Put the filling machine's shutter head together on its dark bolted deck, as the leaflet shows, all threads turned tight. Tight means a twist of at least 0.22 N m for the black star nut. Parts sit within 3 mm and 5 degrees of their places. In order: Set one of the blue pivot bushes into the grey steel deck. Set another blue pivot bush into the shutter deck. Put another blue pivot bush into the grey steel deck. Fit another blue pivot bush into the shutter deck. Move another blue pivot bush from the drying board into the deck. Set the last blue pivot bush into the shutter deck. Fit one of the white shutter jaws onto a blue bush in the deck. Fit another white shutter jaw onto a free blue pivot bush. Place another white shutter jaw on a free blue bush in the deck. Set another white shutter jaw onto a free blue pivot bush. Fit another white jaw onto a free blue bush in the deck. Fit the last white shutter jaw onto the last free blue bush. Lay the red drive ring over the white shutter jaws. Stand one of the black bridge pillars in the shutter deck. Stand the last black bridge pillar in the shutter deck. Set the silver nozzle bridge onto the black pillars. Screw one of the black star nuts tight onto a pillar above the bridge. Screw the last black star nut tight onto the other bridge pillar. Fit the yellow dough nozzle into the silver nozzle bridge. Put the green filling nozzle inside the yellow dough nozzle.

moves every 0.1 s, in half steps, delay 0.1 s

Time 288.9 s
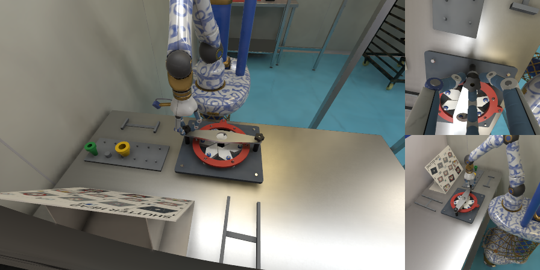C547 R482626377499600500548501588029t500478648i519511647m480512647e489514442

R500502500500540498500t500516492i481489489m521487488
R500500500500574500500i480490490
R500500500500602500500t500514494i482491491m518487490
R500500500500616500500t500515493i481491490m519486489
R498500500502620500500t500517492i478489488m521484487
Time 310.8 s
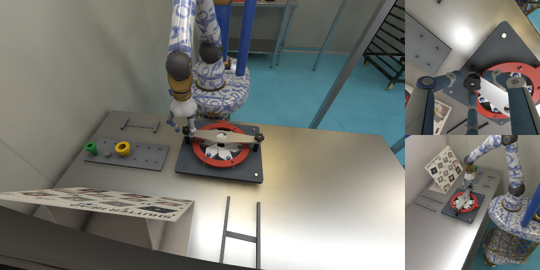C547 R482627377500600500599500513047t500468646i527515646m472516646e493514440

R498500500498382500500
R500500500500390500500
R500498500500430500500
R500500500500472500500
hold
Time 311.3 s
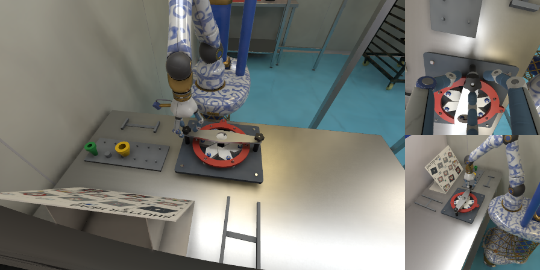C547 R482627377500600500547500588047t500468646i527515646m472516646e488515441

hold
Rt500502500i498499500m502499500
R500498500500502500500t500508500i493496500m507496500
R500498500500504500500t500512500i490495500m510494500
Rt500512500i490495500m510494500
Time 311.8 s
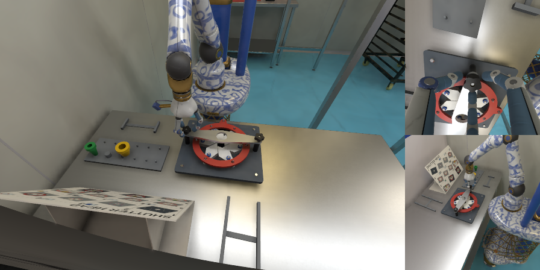C547 R482627377500600500546500589038t500473647i523513646m476514647e488515441

R500500500500506500500t500503499i496498499m504498499
R500500500500510500500t500507496i490494494m511494494
R500502500500524500500t500515492i481489489m520488488
R500500500500540500500t500518491i477487486m523486486
R500498500500572500500i476488486m523486486
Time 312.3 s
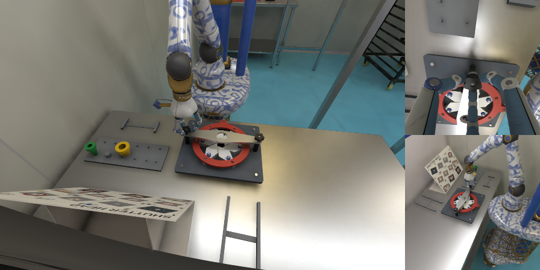C547 R482627377500600500557500582027t500479646i519510646m481512646e489515441

R500498500500598500500m522485486
R500498500500612500500t500518490i476488485m523484485
R500498500500616500500
R500498500500616500500
R500498500500616500500
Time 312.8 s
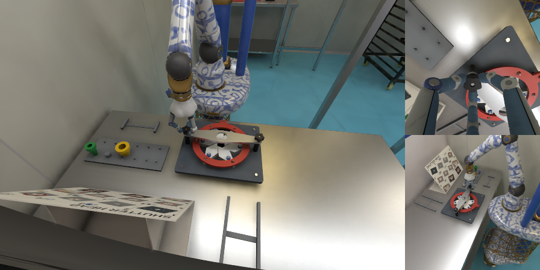C547 R482627377500600500600500504026t500479645i519510645m481511646e493514440

R500498500502616500500
R500498500502616500500
R500500500500616500500
R500498500500614500500t500518491i476489486
R498498500500598500500
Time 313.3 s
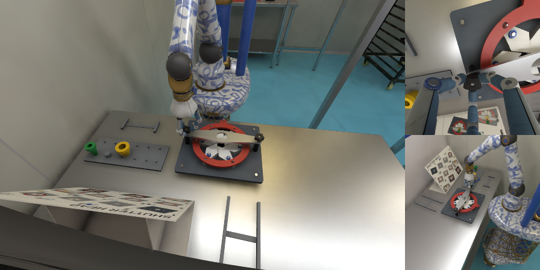C547 R482627377500600500553500415026t500479645i518509645m481511646e496514439

R498498500500580500500
R498498500500570500500
R500498500500568500500
R500498500500570500500i475490486m522483485
R500498500500570500500
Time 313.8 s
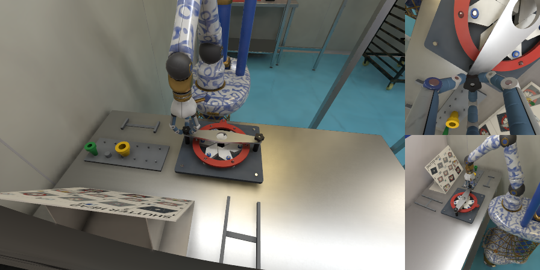C547 R482627377500600500485500401026t500479645i519509645m482511646e499514438

R500498500500570500500
R500498500500570500500
R500498500500570500500i473492485
R500498500500566500500
R500498500500552500500i472495485m520481486
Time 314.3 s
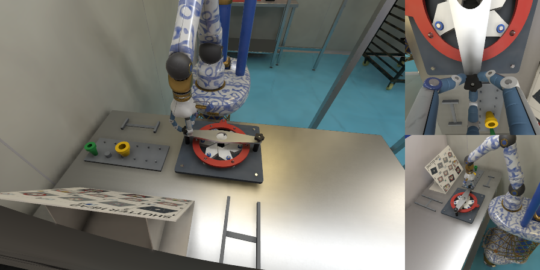C547 R482627377500600500430500429026t500479645i520507645m483512645e501514438

R500498500500536500500
R498498500500526500500i471497485m518479485
R498498500500524500500
R500500500500494500500i470498485m517478486
R500500500500486500500
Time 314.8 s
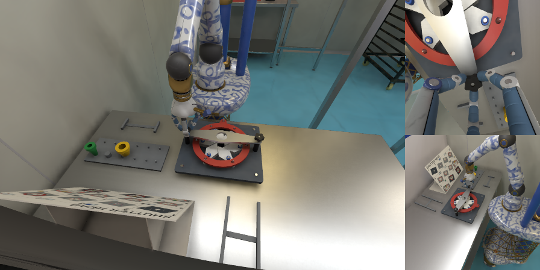C547 R482627377500600500413500450026t500479645i521506645m484513645e502514438

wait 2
Ri470498485
hold
R500500500500506500500
R500500500500510500500
R500500500500512500500t501518492i469499485m519479486
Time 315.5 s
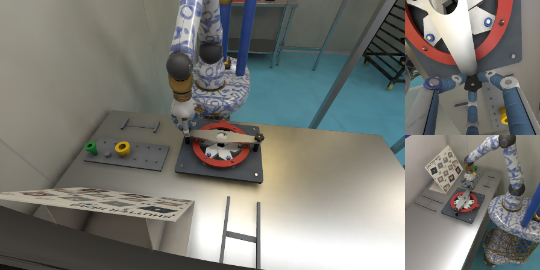C547 R482627377500600500416500445026t500479645i520507645m482511645e502514438

R500500500500500500500
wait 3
Rt501517491i469499484m520479484
Rt501516492i470498485m521482485
Rt500508496i486497494m510491494
R498498500t500499500i500500501m500500501
Ri500501500m499500500
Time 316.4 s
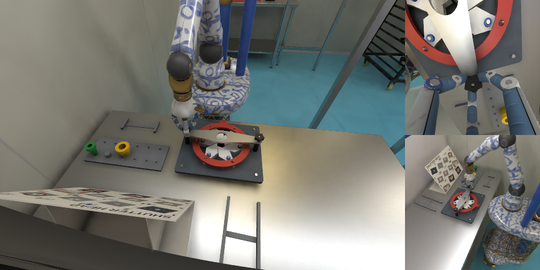C547 R482627377500600500416500445027t500479645i520508645m481511646e502514438

Rt500499500i500502500m498500500
Rt500499499i500502499m498500499
R500498500t500498500i502503500m497501500
R500488500t500490500i508507500m492505500
R500476500t500484501i513510501m488508501
R482468498500504500500t500485501i512509501m488508501
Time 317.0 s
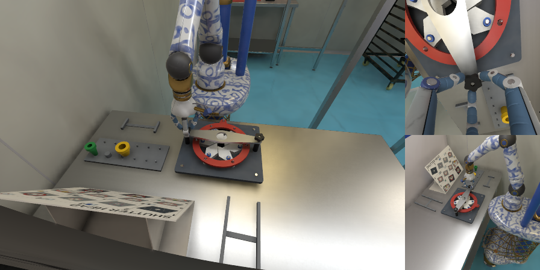C547 R482626377500600500416500446037t500474646i524511646m476513646e502513438

R456466496500510500500
R424476492500516500500
R402492489500520500500
R390506488500522500500t500499500
R386516487500522500500i500501500
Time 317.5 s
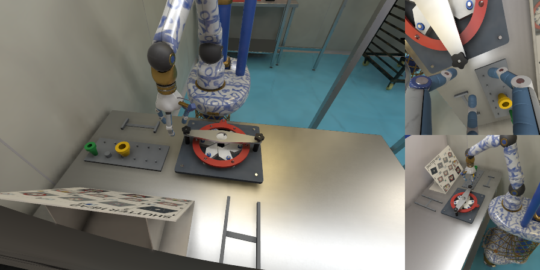C547 R468620376500600500411500455066t500459647i536520647m465520647e499514438

R388524488500522500500
R388528488500522502500
R390528488500524502500
R389528490500524502500
R398526490498520501500
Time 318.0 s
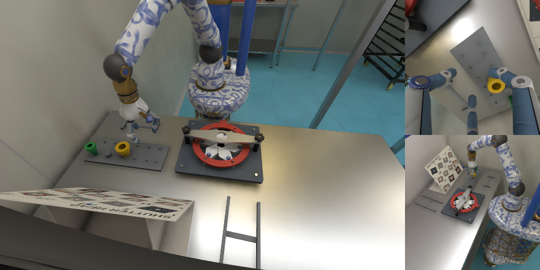C547 R438626373500600501403501475067t500458646i536521647m464520647e485523426

R412524491498518501500
R436524493500514502500
R462528495500508500500
R482526498
R494518499
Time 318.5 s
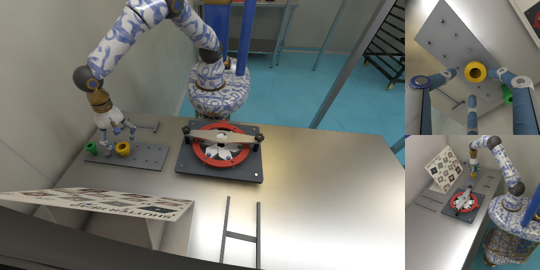C547 R418632371501600501401501489067t500458646i536521647m464520647e473534418

R498508500500500502500
hold
hold
R502502499
R503514497
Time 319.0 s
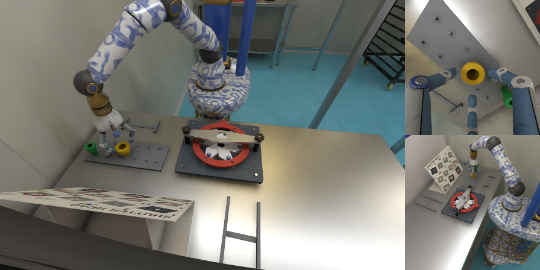C547 R417635371500600500401500489067t500458646i536521647m464520647e472536418

R501526494
R501528494
R500524498
R500518500
R500512500
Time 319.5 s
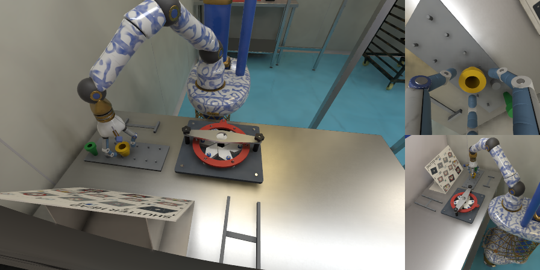C547 R418641370500600500401500489067t500458646i536521647m464520647e471538416

hold
hold
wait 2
Rt500505500i495497500m505497500
Rt500511500i490494500m510495500
Rt500502500i496498499m504498499
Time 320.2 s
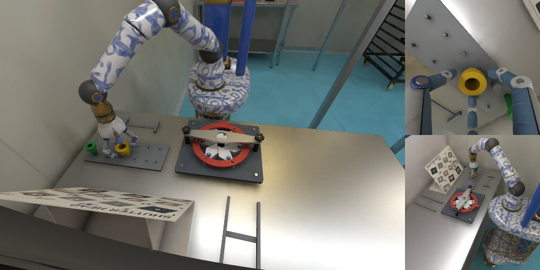C547 R418642370500600500401500489061t500461647i534519647m467519647e471539415

Rt500506499i492495498m509495498
Rt500504500i497498500m503498500
Rt500503499i496498499m503498499
Rt500506498i491495497m508495497
Rt500510497i486492495m514492495
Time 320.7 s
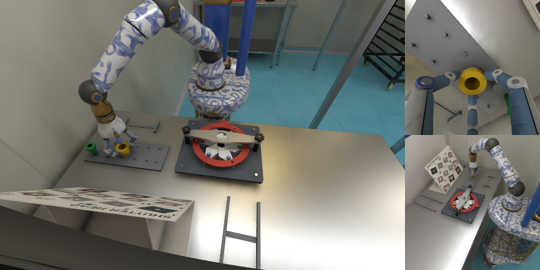C547 R418642370500600500401500489050t500466646i528516646m472516646e471539415

R500490500
R500474500t500510497
R508456500500498500500
R520440501500492500500
R547434501500480500500
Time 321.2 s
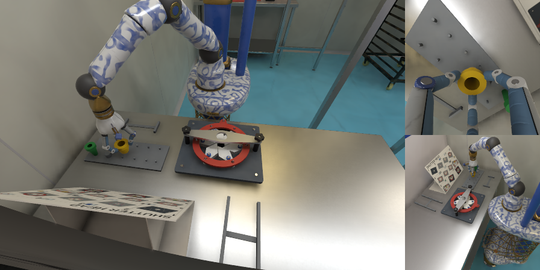C547 R419636370500600500401500488048t500467646i527516646m473516646e472536417

R580438502500466500500
R602448504500458500500
R611452502500454500500
R613456502500452500500
R613456502500452498500
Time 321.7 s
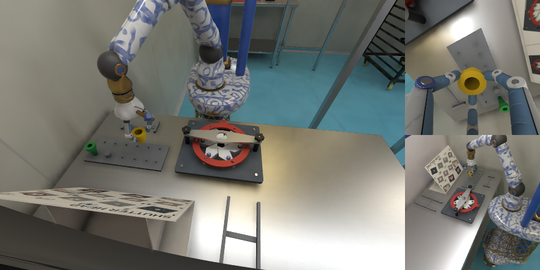C547 R441621370499600499410499456048t500467646i527516646m473516646e485523426

R613456502500454498500
R613456502502454499500
R615460502502452499500
R615468502500450498500
R616482503500450500500
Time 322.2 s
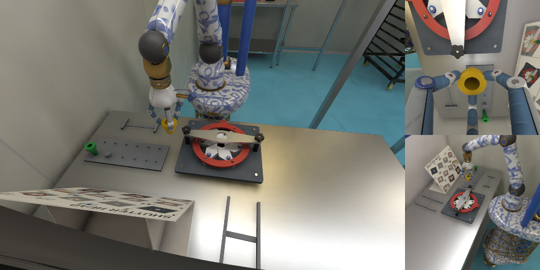C547 R471610371500600500437499422048t500467646i527516646m473516646e498514438

R618496503500450500500
R619508501500450498500
R617518501500452498500
R608520503500456498500
R596520504500460498500
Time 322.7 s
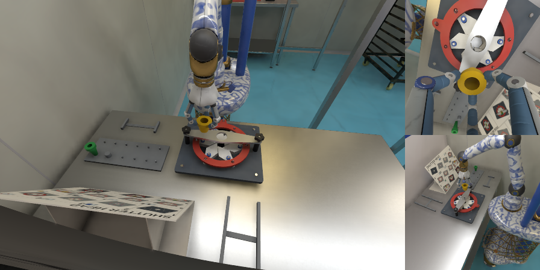C547 R502612371499600499477499403048t500467646i527516646m473516646e506511444

R571522503500470498500
R545526500500480498500
R523522499
R508514500500496500500
R500508500
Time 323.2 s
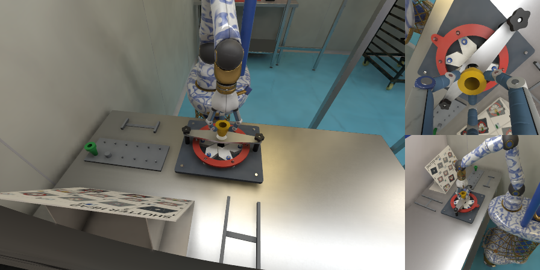C547 R516617371500600500497500400048t500467646i527516646m473516646e509512441

R498506500
hold
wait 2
R500500500
R499502498502500499500
R499506498505500497500
